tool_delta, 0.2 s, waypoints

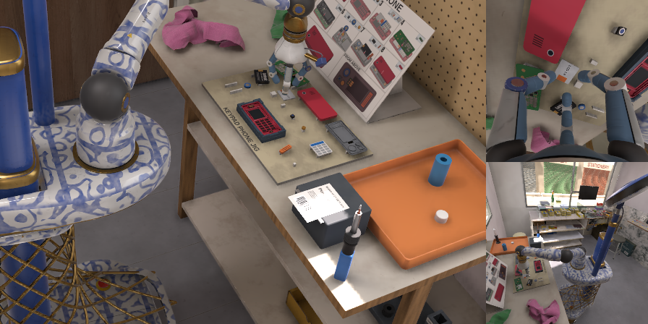R 246 1302 1724, 0 100 0, -91 0 -41, 41, tips 0 -29 147, 24 14 147, -25 14 147. Base. Camera 1351, 7 68 73, 100 -10 0

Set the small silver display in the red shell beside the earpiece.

R502500507500501499501t500499501i500500500m500500500 B500500500
